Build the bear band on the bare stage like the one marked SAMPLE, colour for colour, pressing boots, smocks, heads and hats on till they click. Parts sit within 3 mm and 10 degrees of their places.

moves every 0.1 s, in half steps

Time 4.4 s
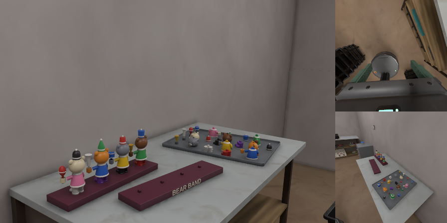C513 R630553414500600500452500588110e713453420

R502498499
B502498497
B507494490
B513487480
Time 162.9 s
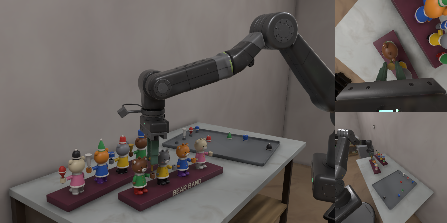C513 R490589474500600500464500593021e575493483

hold
hold
hold
R503504501
R503510501
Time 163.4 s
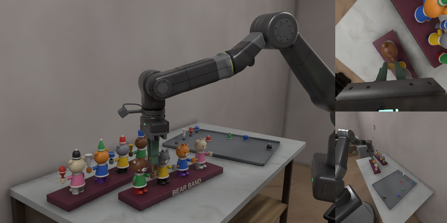C513 R491590474500600500464500593021e574493483

R504514503
R504514503
R503514501
R502512499
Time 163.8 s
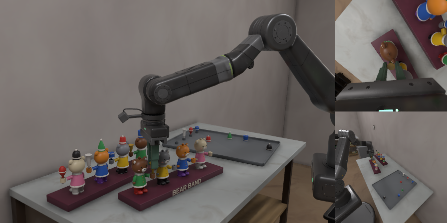C513 R491593474500600500464500593021e574494483

R503506501
hold
hold
hold
R501498502500500500510
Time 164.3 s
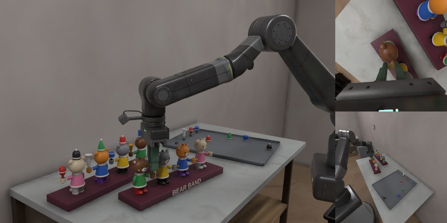C513 R491594474500600500464500593021e573494483

hold
R503498501
hold
hold
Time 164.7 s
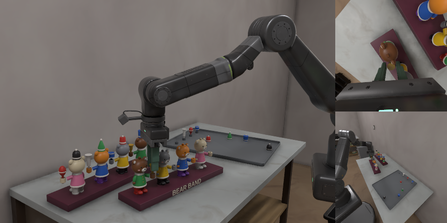C513 R491594474501600500464500593031e573494483

hold
hold
hold
R503478501
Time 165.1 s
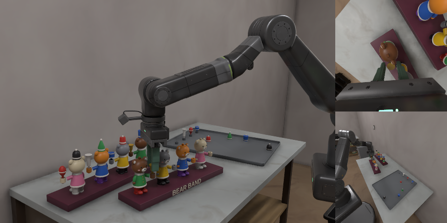C513 R491594474501600500464500593031e573494483

R503454505
R509434523
R515428546500500500503
R521442572
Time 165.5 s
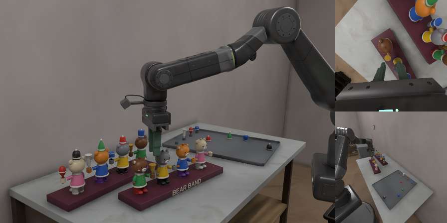C513 R492582479500600500464500593031e578488487

R525464590
R527484598
R527494598
R527504598
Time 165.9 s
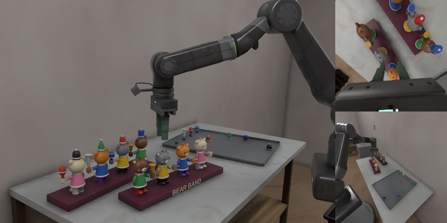C513 R497577500500600500464500593034e582481497

R530510599
R530512599
R530512599
R528514600
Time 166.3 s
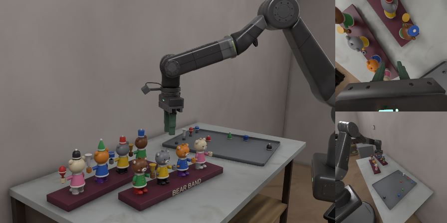C513 R503580522500600500464500593034e584478508

R528514600
R527514598
R529512597
R529514597
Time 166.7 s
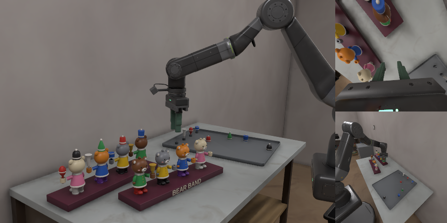C513 R509583544500600500464500593034e585478518

R527514598
R527514598
R529514597
R529514597
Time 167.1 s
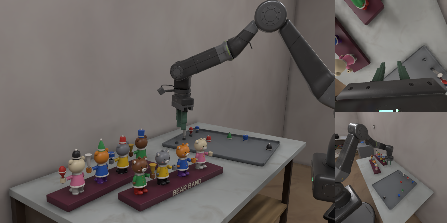C513 R515587566500600500464500593034e585479530

R527512598
R527514598
R527514598
R528514595
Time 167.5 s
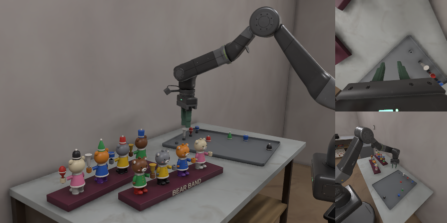C513 R521590588500600500464500593034e585483542

R528514595
R526514596
R527514598
R529514597
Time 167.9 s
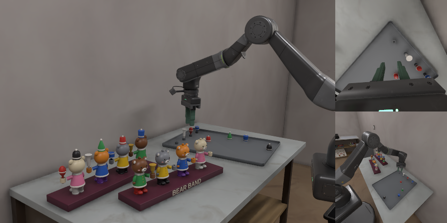C513 R527594610500600500464500593034e585490554

R528514595
R528514595
R526514596
R526514596
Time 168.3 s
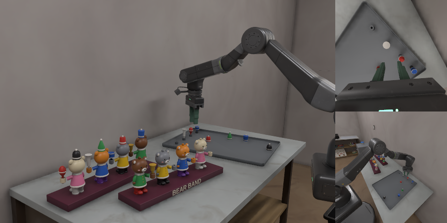C513 R532597632501600500464500593034e586500567

R527514594501500502500
R525516585
R520518575
R513522551
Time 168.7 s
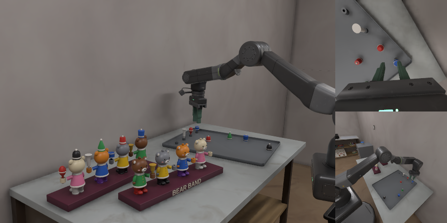C513 R538601651500600500464500593034e587512579

R508520527
R504510509
hold
hold
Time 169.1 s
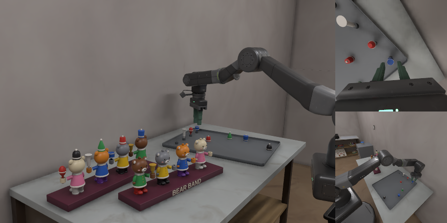C513 R539604655500600500464500593034e587517582

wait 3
R500498496
R499498494
R499498494
hold
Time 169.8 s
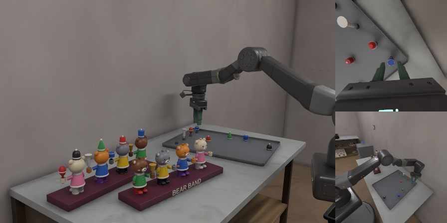C513 R538605655500600500464500593034e587516581

hold
R501506497
R501516497
R501524497
